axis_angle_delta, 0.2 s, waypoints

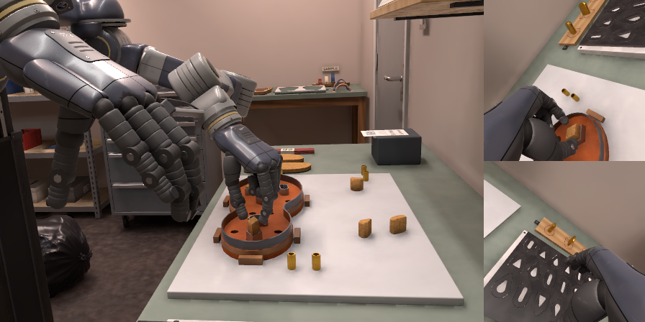R 418 -443 215, 0 0 -100, 100 0 0, 96, tips 15 -12 123, 21 106 124, 4 106 125, -13 107 122, -28 104 102. L 461 -109 74, 1 -3 -100, -90 44 -3, 13, tips 15 -27 125, 15 -66 126, 7 -44 67, -10 -42 60, -22 -40 54. Base. Camera 593 -780 331, -20 95 -24, 98 20 -6

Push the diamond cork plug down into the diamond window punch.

right position: 0.0 0.0 -0.1; rotation: -0.81 -0.56 0.16 0.1
left position: 0.6 -0.3 1.0; rotation: -0.26 0.97 0.00 1.6; thumb: 0.0 0.0 0.0; index: 0.0 -0.1 0.0; middle: 0.0 0.0 0.2; ring: 0.0 0.1 0.2; little: 0.1 0.0 0.2
base: 0.0 0.0 0.0
